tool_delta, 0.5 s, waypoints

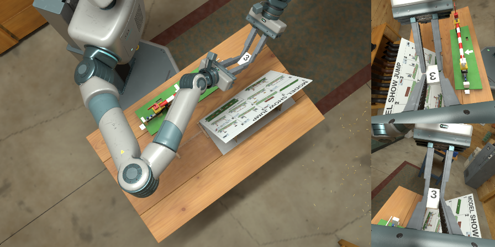R 211 1135 391, 70 54 47, 67 -27 -70, 29. L 235 1136 414, -30 75 -59, -67 27 69, 29. Base. Camera 2292, 0 99 14, 100 -1 0

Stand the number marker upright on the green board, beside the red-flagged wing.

R500500498501500500517 L500500500499500500471 B500500500
